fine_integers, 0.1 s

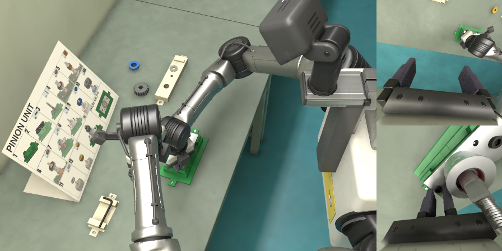R 468 -175 72, 0 0 -100, -79 -61 0, 18. L 492 6 399, 4 -8 -100, -29 -96 6, 94. Base. Camera 320 497 1285, 9 -55 -83, -100 -6 -6
46790,-17470,7165,28193,-13846,69,1807,49167,617,39877,30389,-4436,810,9400,0,0,0

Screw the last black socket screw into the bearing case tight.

46774,-17508,7140,28162,-13958,-20,7,49162,623,39880,30391,-4436,808,9400,-1,-4,-1
